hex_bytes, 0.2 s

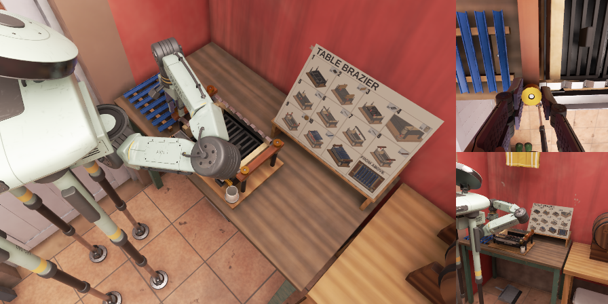R -173 856 723, 0 100 0, 65 0 -76, 25. Base. Camera 1022, 0 84 54, 100 0 0

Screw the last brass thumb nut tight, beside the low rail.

80A7FA8018017FDB46DCE800800800
